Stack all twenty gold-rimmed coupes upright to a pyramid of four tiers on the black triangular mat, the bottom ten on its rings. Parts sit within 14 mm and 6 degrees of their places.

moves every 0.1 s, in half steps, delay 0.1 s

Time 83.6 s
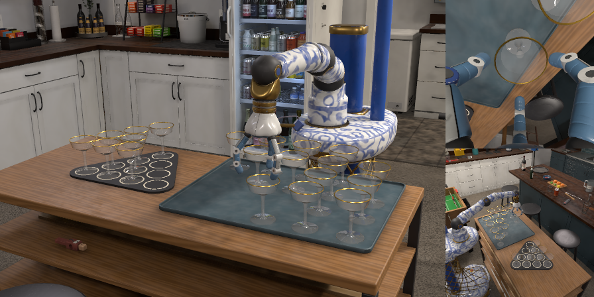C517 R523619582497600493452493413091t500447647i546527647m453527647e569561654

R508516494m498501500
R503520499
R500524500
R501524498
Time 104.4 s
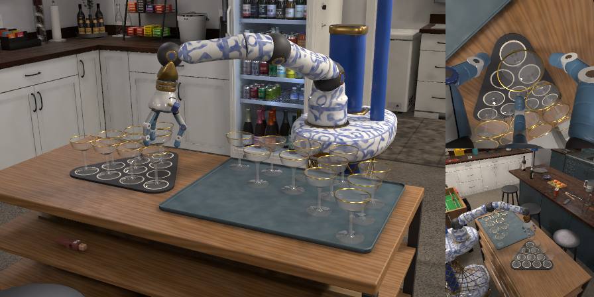C517 R455616640485598488401486507091t500447646i546527647m454527646e542553672

R597488457503498497500e584464459
R602490454504498495500e582472465
R602490454506498495500e580474472
R602490454506498495500e577476480
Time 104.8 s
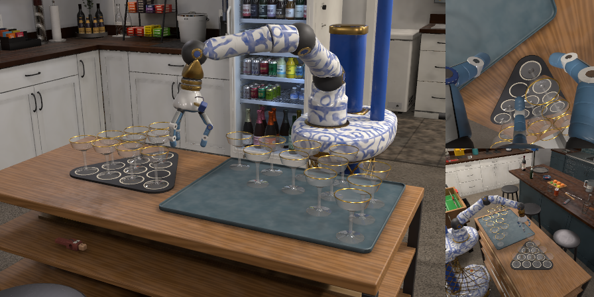C517 R476614631487599490401488505091t500447646i546527647m454527646e561545665

R603488452504498495500e574478483
R602490454504498495500e571482486
R602490454504498495500e569486492
R602490454504498495500e566490495
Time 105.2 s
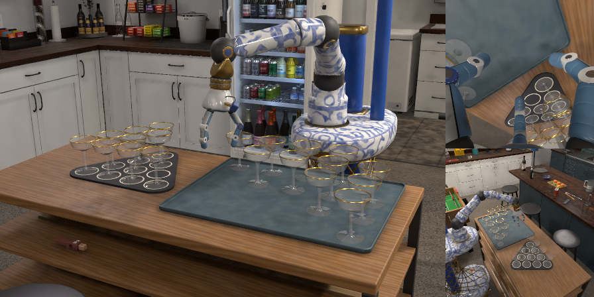C517 R498612621490599492400491503091t500447646i546527647m454527646e577541662

R602490454504498495500
R602490454504498495500
R601490456504498495500
R601490456504498495500
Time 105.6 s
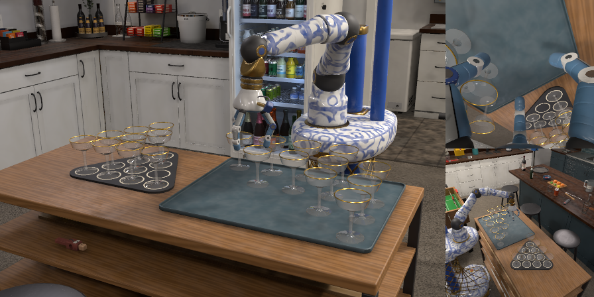C517 R521610611493600495400493501091t500447646i546527647m454527646e590538662

R602492454504498495500e551504497
R600492453504498495500e549510496
R600498453504498495500
R600506453
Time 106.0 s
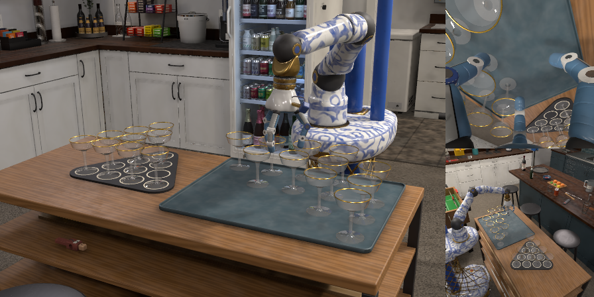C517 R543609601496600497400496500091t500447646i546527647m454527646e601540662

R593520456503498497500
R583536461504498495500
R561546471502498494500
R537544482e518524489
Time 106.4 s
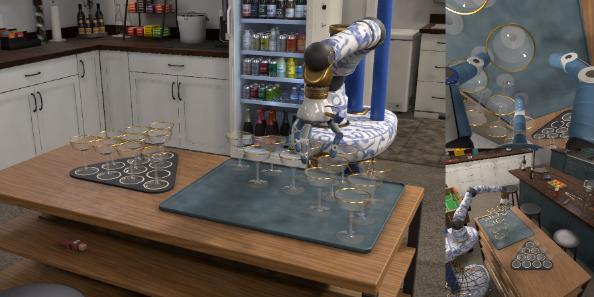C517 R560616593499600500400499498091t500447646i546527647m454527646e607544660

R517530493
R507514498
hold
hold
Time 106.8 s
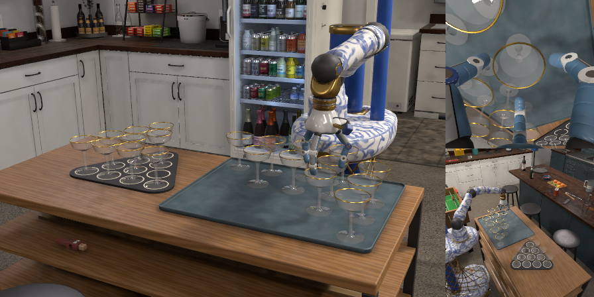C517 R563620592500600500400500498091t500447646i546527647m454527646e609546659

R499516502t500498500i502501500m498501500
R499530502t500497500m497501500
R500530500500498500500i502501500
R500522500
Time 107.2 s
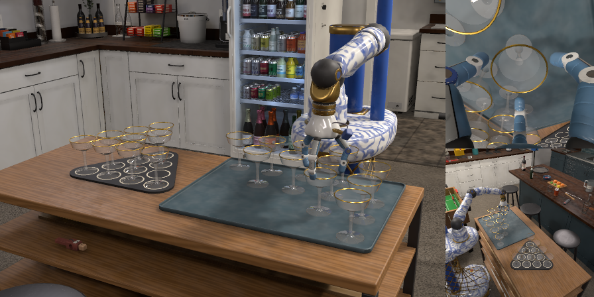C517 R563624592500600500400500498095t500444646i547527647m452527646e609548658

R499514502500500500500
R499508502
R500502500
hold
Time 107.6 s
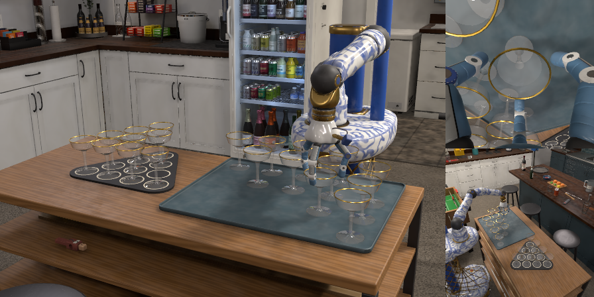C517 R563627592500600500400500498096t500444646i548528647m452528646e609549658

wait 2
Rt500507500i495497500m505497500
Rt500512500i490494500m510495500
Rt500512500i490494500m511494500
Rt500502500i496498500m504498500
